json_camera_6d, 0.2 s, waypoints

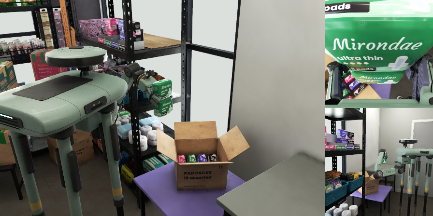R 7 -44 1330, 67 64 -36, -67 31 -68, 87. Base. Camera 1641, -2 -92 -40
{"arm": {"position": [0.007, -0.044, 1.330], "rotation": [0.322, -0.697, -0.641, -0.666, 0.315, -0.677], "gripper": 0.087}, "base": [0.000, 0.000, 0.000]}

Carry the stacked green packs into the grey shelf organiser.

{"arm": {"position": [0.006, -0.044, 1.330], "rotation": [0.321, -0.697, -0.641, -0.666, 0.315, -0.676], "gripper": 0.086}, "base": [0.015, 0.037, 0.000]}
